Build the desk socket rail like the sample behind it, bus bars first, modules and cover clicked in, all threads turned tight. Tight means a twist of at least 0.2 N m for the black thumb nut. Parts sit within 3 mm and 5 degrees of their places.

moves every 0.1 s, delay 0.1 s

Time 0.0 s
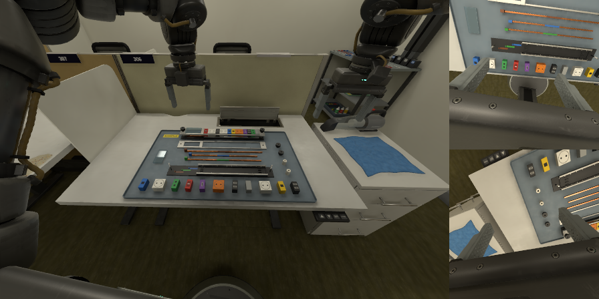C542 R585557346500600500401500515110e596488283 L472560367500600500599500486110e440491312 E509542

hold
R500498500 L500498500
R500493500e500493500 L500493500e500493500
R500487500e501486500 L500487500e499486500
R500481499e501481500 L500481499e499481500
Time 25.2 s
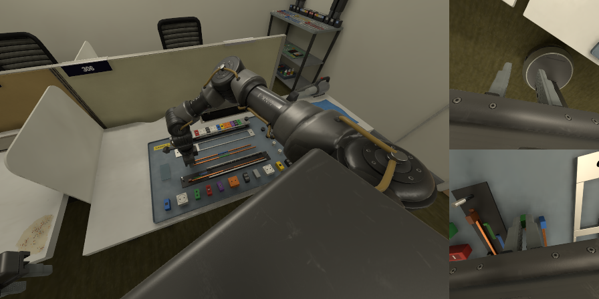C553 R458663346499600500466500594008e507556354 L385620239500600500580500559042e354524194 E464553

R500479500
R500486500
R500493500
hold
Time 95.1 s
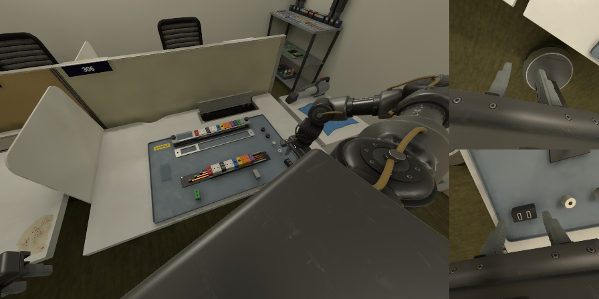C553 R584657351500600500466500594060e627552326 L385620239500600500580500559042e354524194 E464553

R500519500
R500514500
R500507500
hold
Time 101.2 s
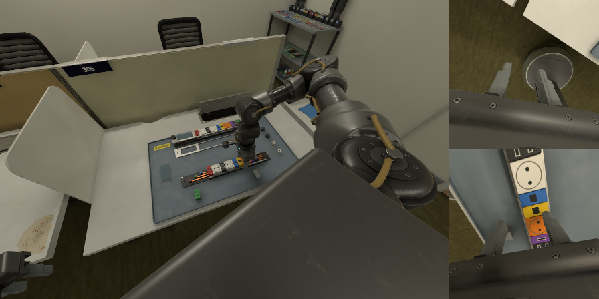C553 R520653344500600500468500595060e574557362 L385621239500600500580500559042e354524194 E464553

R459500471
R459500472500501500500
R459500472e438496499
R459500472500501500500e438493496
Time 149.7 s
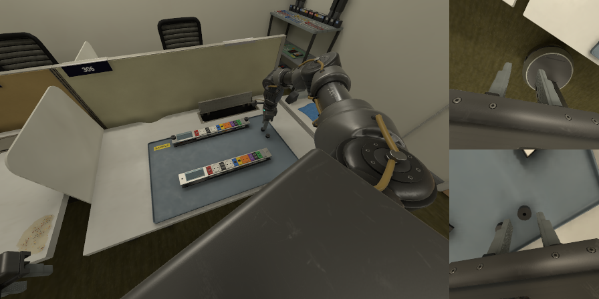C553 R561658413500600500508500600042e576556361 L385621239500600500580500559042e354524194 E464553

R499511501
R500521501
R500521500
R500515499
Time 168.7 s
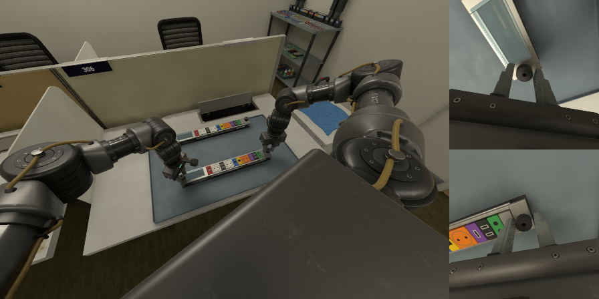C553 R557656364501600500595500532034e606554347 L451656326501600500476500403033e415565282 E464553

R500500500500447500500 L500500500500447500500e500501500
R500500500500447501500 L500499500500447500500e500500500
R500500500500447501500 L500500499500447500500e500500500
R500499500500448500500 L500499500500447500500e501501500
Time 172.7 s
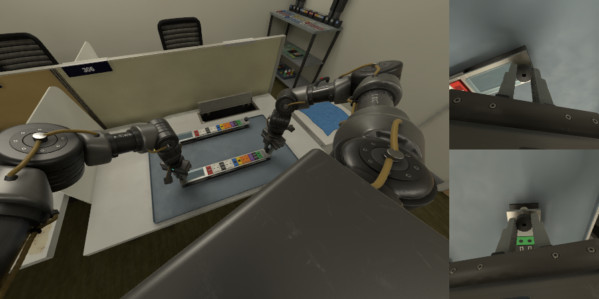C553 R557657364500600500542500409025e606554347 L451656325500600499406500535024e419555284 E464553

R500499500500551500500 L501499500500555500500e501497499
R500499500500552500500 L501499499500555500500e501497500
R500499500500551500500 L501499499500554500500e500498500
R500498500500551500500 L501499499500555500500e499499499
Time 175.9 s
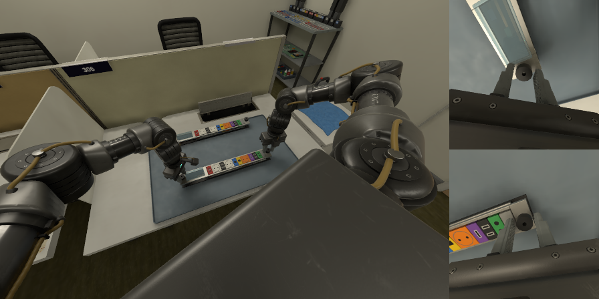C553 R557656364500600500595500531034e606554347 L451656326500600500482500402033e416565282 E464553

R499499500500447500500e499497501 L500499500500447500500e500500500
R500499500500448500500 L500499500500447500500e500499500
R500500500500448500500 L500500500500448500500e501502500
R500500499500447500500 L500500500500448500500e501502500
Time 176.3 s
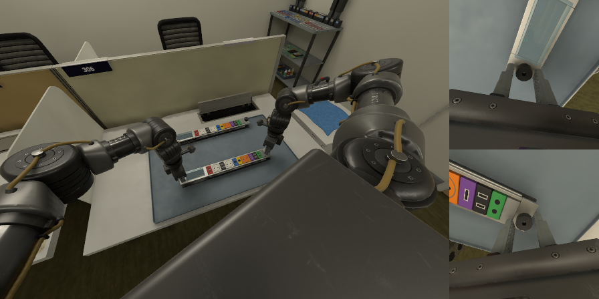C553 R557656364500600500545500589034e605553348 L451656326500600500556500417033e416565282 E464553

R500500500500447501500 L500500499500447500500e500499500
R499500500500448501500 L500500499500448500500e500499500
R500499500500448500500 L500500500500448500500e501500500
R500499500500451500500 L500500500500451500500e500501499
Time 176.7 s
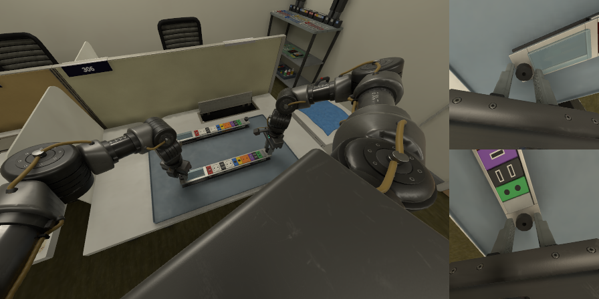C553 R557656364500600500468500595034e605553348 L451656325500600500598501482033e416565282 E464553

R500500499500470500500 L499500500500470500500
R500500499500490500500 L499500500500490500500
hold
R500500500500500500488 L500500499500500500488
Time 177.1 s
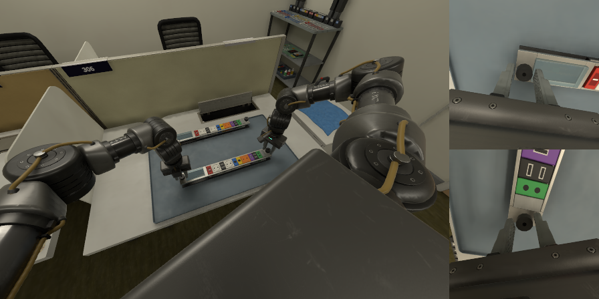C553 R557656364500600500429500570034e605552348 L451656326499600500596501528033e416566282 E464553

hold
hold
hold
hold
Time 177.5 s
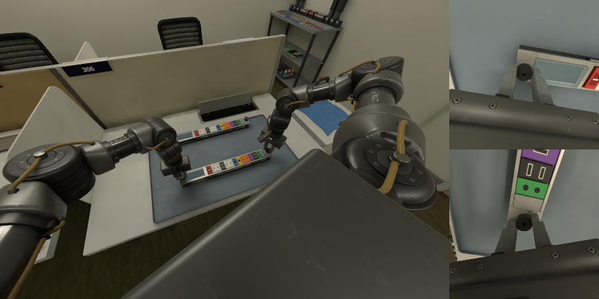C553 R557656364500600500429500570026e605552348 L451656325499600500596500528024e416566282 E464553

L500499500500500500496
R500500500500500500495
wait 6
R500500500500522500500 L500498500500522500500
R500500500500543500500 L500498500500543500500
R500500500500551500500 L500498500500551500500
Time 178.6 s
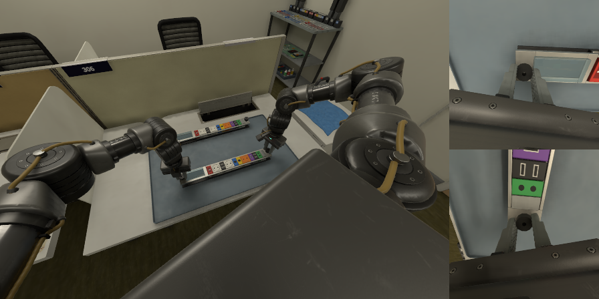C553 R557656364500600500446500584025e606552348 L451656325500600500600500506024e416565282 E464553

R500500499500551500500e499499501 L500498500500551500500e502485503
R500499499500552500500 L500498500500552500500
R500499499500551500500 L500498500500551500500
R500499499500552500500 L500498500500551500500e505483503
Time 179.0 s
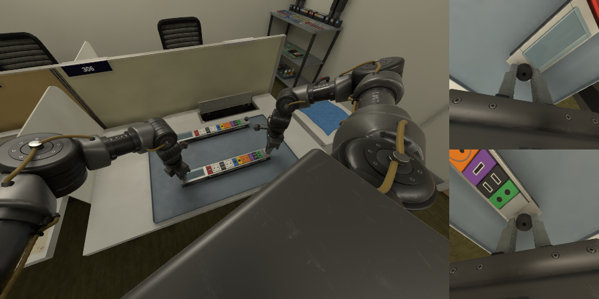C553 R557656364500600500520500598025e606552347 L451656325500600500576500435024e417560283 E464553

R500499499500551500500 L501498500500551500500
R500499499500552500500 L501498499500552500500e504490502
R500499499500551500500 L501498499500551500500e501498501
R500499499499552500500 L501498499500552500500
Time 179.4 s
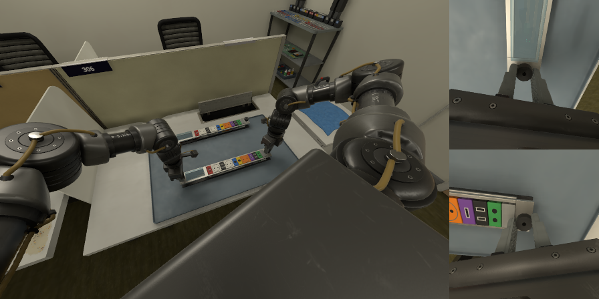C553 R557656364500600501583500556025e606553347 L451656325500600500509500400024e419554284 E464553

R500499499499551500500 L501498499500551500500e501499501
R500499499500551500500 L501498499500551500500e500502501
R500499499500551500500 L500498499500551500500e499500499
R500499499500552500500 L500498499500552500500e501499501
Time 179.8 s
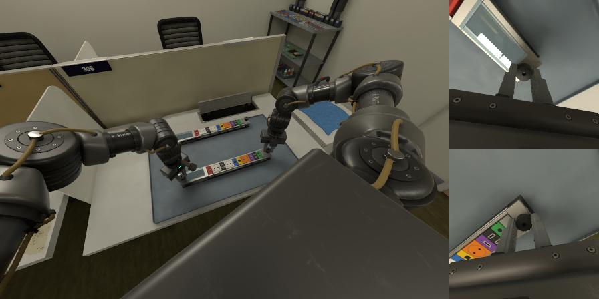C553 R557656364500600500600500492025e606554347 L451656325500600500445500417024e419554284 E464553

R500499499500552500500 L500498499500552500500e500502501
R500499499500551500500 L500498499500551500500
R500499499500551500500 L500498499500551500500e502498502
R500499499500552500500 L500498499500551500500e500501501
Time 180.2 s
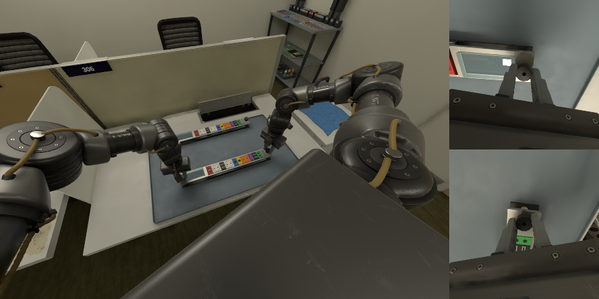C553 R558657364500600500558500419025e606555347 L451656325500600500401500489024e419554284 E464553

R500499499500552500500 L500498499500552500500e500500500
R500499499500551500500 L500498499500551500500e500500500
R500499499500551500500 L500498499500551500500e499500499
R500499499500552500500 L499498500500552500500e500499500
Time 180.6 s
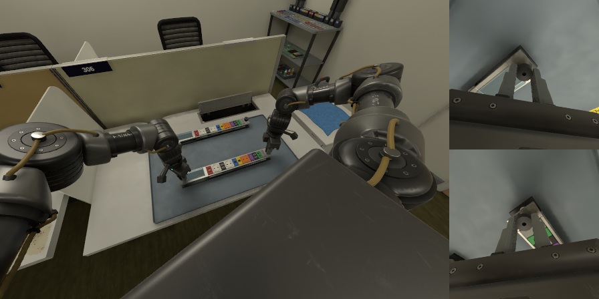C553 R557657364500600500494500400025e607555346 L451657325500600500416500554024e419554284 E464553

R500499499500552500500 L499498500500552500500e501496500
R500499499500551500500 L499498500500551500500e501498501
R500499500499551500500 L499498500500551500500e500499500
R500499500500552500500 L499498499500552500500e500495499
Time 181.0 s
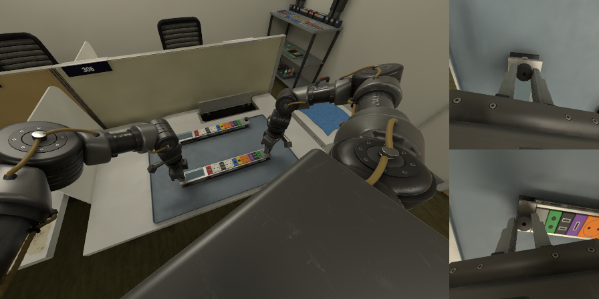C553 R557657364500600500420500440025e607556346 L451656325500600500487500599024e420554284 E464553

R500499500500549500510 L499498499500548500510
R500499500500530500508 L499498499500530500509
R500499500500510500500
L500499499500502500500
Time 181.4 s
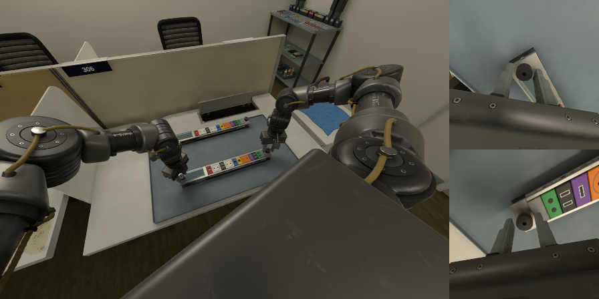C553 R557656364500600500400500492033e607556346 L451656325500600500541500591033e420551285 E464553

R499499499500496500500 L500500500500497500500
R500500499500478500500 L500500500500478500500
R500500500500459500500e498496502 L500500500500458500500
R500500500500450500500 L500500500500449500500
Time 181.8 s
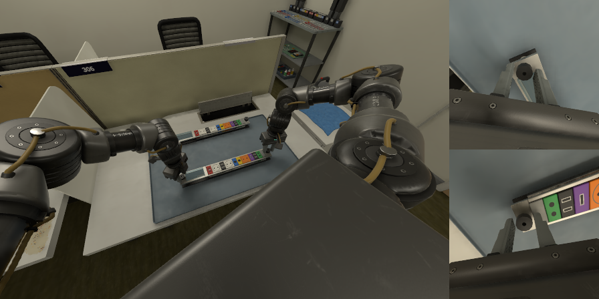C553 R557656364500600500402500478033e607556346 L451656325500600500529500596033e420552285 E464553

R499499500500448500500 L500500500500448500500
R500499500500448500500 L500500499500448500500
R500499500500447500500 L500500499500448500500
R500500499500448500500 L500500500500448500500
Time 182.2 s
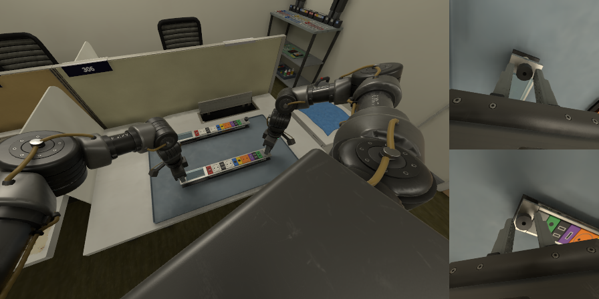C553 R557656364500600500453500412033e606555347 L451656325500600500445500584033e417559283 E464553

R500500499500448500500e499498501 L500500500500448500500
R500500500500448500500 L500500500500449500500
R500499500500448500500 L500500500500448500500e499505499
R500500500500448500500 L500500499500447500500e499499500
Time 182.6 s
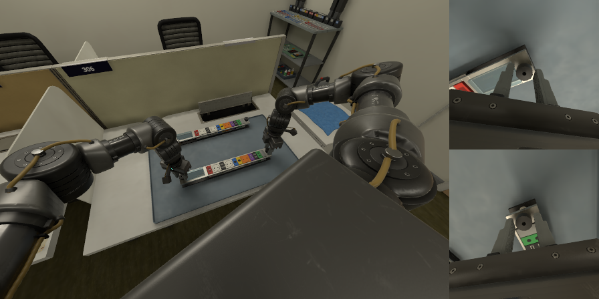C553 R557656364500600500530500405033e606555347 L451656325501600500402501520033e416564282 E464553

R500500500500448500500 L500499500500448501500
R500500500500448500500 L500500500500448500500e500499500
R500499500500447500500 L500500500500448500500
R499499500500447501500 L499499500500448500500e500501500
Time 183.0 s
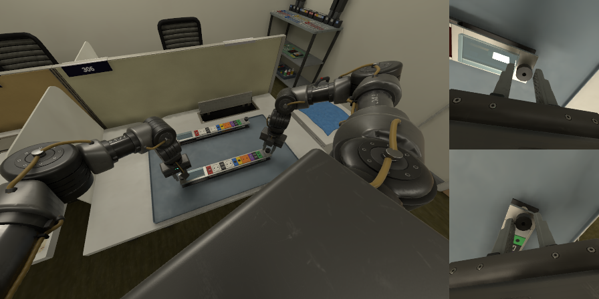C553 R557656364501600500589499454033e606555347 L451656326500600500417500445033e416565282 E464553

R500500499500448500500 L500500499500448500500e500500500
R500500500500448500500 L500500500500448500500e500499500
R500500500500448500500 L500500500500448500500e501499501
R500500500500447500500 L500500500500447500500e500500500
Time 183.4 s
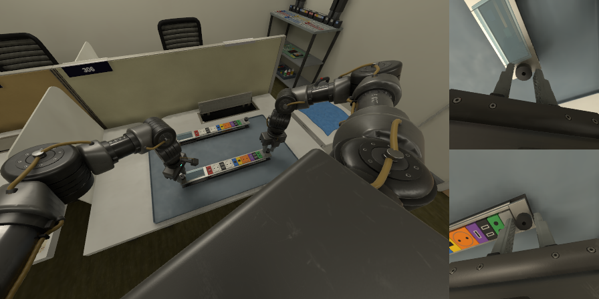C553 R557657364500600500598500521033e606554347 L451656326500600500470500405033e416565282 E464553

R500500500500447500500 L500499500500447500500e500501500
R500499500500448500500 L500500500500447500500e500499500
R499499500500448500500e499496501 L500500500500448500500e500498500
R500500499500447500500 L500500499500448500500e500498500
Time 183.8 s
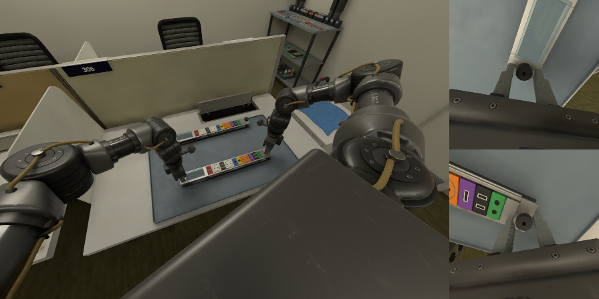C553 R557656364500600500546499589033e606554347 L451656326500600500556500417033e416565282 E464553

R500500500500447501500 L500500499500447500500e500498500
R500500500500448500500 L500500500500448500500e501502500
R500499499500448500500 L500499500500448500500e500499500
R499499499500447500500 L500500500500447500500
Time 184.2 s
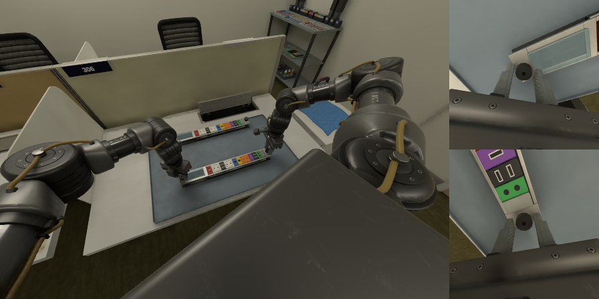C553 R557656364500600501470499595033e605553348 L451656326500600500598500480033e416565282 E464553

R500500500500451500500 L499500500500451500500
R500500500500469500500 L499500499500469500500
Le500500500
hold
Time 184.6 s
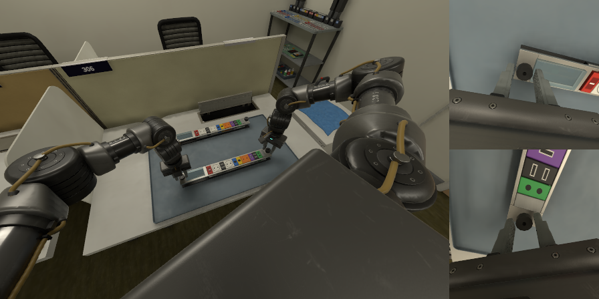C553 R557656364500600500423499564033e606552348 L451656325499600500593501537033e416567281 E464553

R500500500500500500488 L501500500500500500488
hold
hold
hold
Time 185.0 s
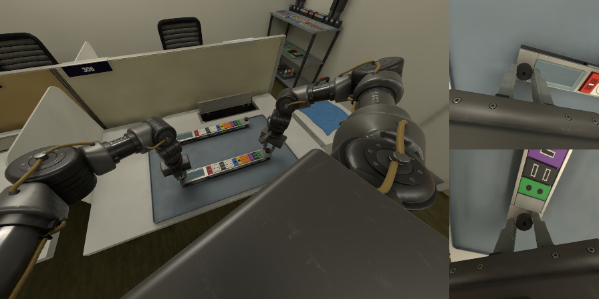C553 R557656364500600500423499563026e605552348 L451656326499600500593501537024e416567282 E464553

hold
L500500500500500499496
R500499499500500500495
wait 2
R500499500500522500500 L500500500500522500500
R500499500500543500500 L500500500500544500500
R500499500500551500500e499499501 L500500500500551500500e501485502
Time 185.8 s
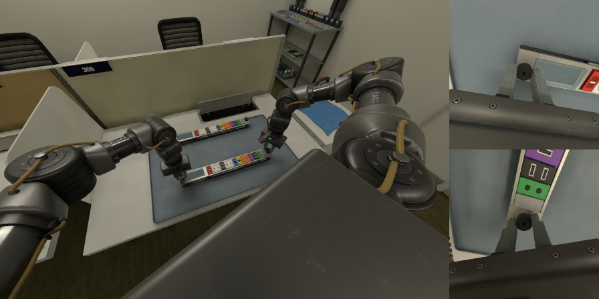C553 R557656364500600500431499572026e606553348 L451656325499600500597501525024e416566282 E464553

R500499500500551500500 L500500500500551500500
R500499500500552500500 L500500500500552500500
R500499500500552500500 L500500500500552500500
R500499499500552500500 L500499500500551500500e504484503
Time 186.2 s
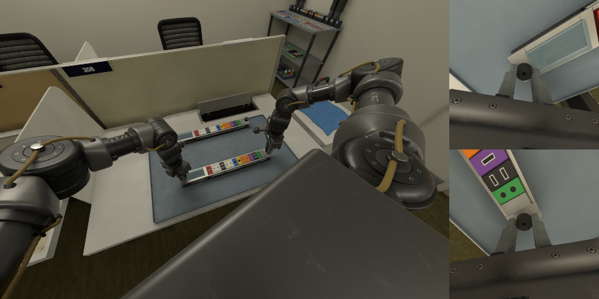C553 R557657364500600501491499600026e605553348 L451656326500600500591500459024e417561283 E464553

R500499499500552500500 L500499500500551500500
R500499499500552500500 L500499500500552500500
R500499499500552500500e499498501 L500499499500552500500e503493502
R500499499500551500500 L500499499500551500500e500499500
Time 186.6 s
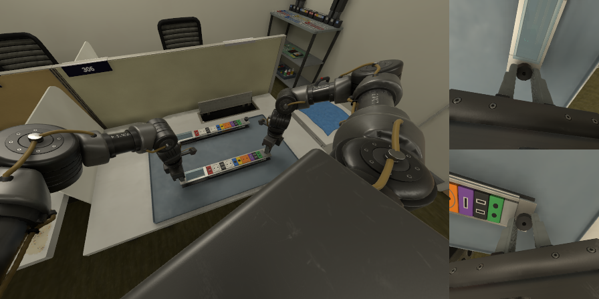C553 R557656364500600501564499577026e606554347 L451656325500600500536500407024e418554284 E464553

R500499499500551500500 L500499499500551500500e500499500
R500499499500551500500 L500499499500551500500e501499501
R500499499500552500500 L501499499500552500500e501501501
R500499499500552500500 L500499499500552500500e500503501
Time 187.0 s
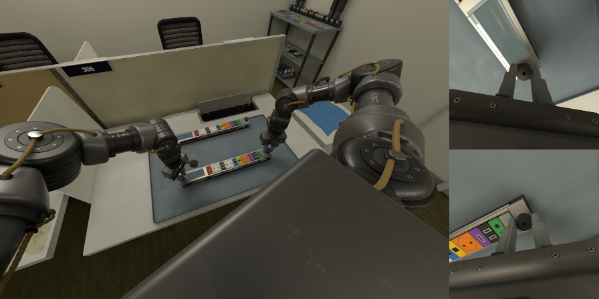C553 R557657364501600500600499501026e605554347 L451656325500600500452500412024e419554284 E464553

R500499499500552500500 L500499499500552500500
R500499499500552500500 L500499499500552500500e502498502
R500499499500551500500 L500499499500551500500e500502501
R500499499500551500500 L500499499500551500500e500501500
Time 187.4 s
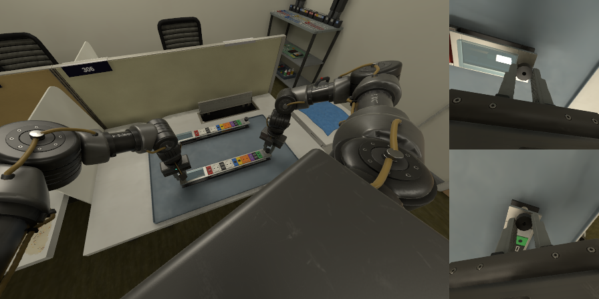C553 R557657364501600500572499430026e605554347 L451656325500600500404500471024e419554284 E464553

R500499499500551500500 L500499499500551500500e501500501
R500499499500552500500 L500499499500552500500e500501500
R500499499500552500500 L500499499500552500500e501500501
R500499499500552500500 L500499499500551500500e501498500
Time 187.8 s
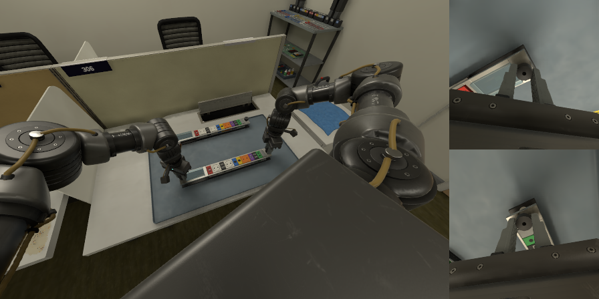C553 R557656364500600499513499401026e606555347 L451656325500600500407500537024e419554284 E464553

R500499499500551500500 L500499499500551500500e500501500
R500499500500552500500 L500499499500552500500e499501499
R500499500500552500500 L500499499500552500500e500498499
R500499500500551500500 L500499499500551500500e500499500
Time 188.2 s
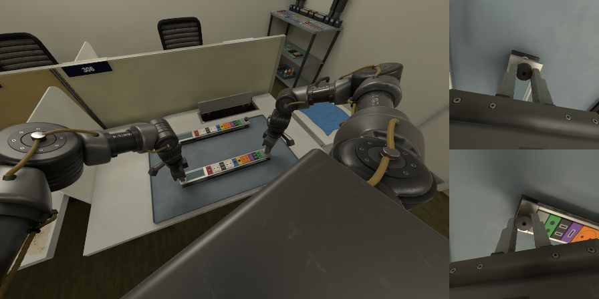C553 R557657364500600499432499427026e607555346 L451656325500600500469500595024e419554284 E464553

R500499500500548499510 L500499499500548500510
R500499500500530499508 L500499499500530500509
hold
L499500500500501500500
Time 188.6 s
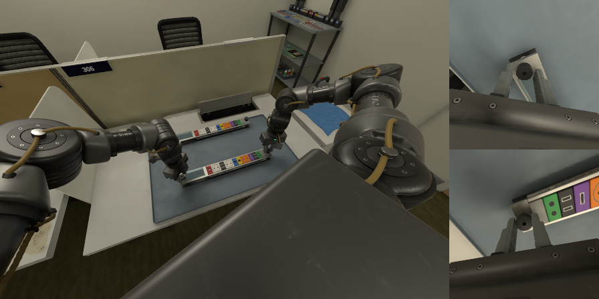C553 R557656364500600499402500480026e607556346 L451656325500600500530500595034e420552285 E464553

R500499499500496500500 L499500500500496500500
R500499499500478500500 L500500500500478500500
R500500500500459500500 L500500500500458500500
R500500500500450500500e499498501 L500500500500449500500
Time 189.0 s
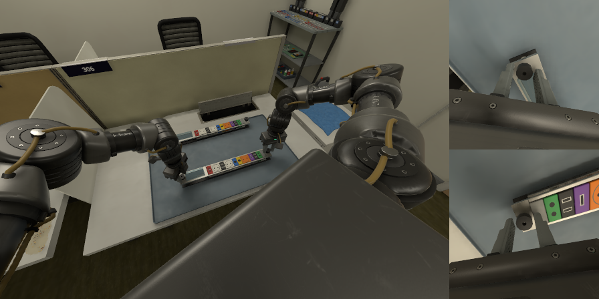C553 R557656364500600500405500470034e607556346 L451656325500600500520500598033e420553285 E464553

R499500500500447500500 L500500500500448500500
R499499500500448500500 L499500500500448500500
R500500499500448500500 L499500499500448500500
R500500499500448500500e500496501 L500500499500448500500
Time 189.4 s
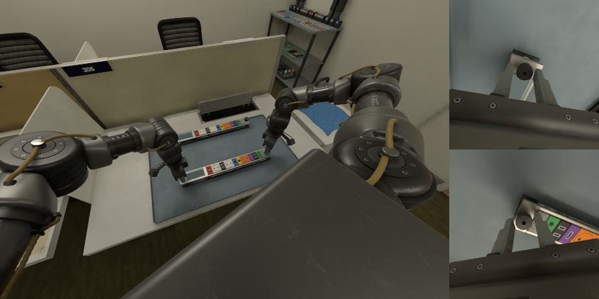C553 R557656364500600500453500412034e606556347 L451656326500600499445501584033e417560283 E464553

R500500500500448500500 L500500500500448501500
R500499500500448500500 L500500500500449501500e500507498
R500500500500448500500 L500500500500448500500e499501499
R500500500500448501500 L500500500500448500500e500500500
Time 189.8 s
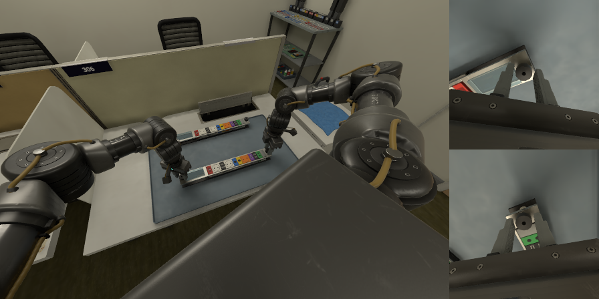C553 R558656364501600500529499404034e606555347 L451656325500600499402500521033e416565282 E464553

R500500500500448500500 L500499500500448500500e499498500
R500499500500448500500 L500499500500448500500e499499500
R500499500500448500500 L500500499500448500500e499500500
R500500500500448500500 L500500499500448500500e500501500
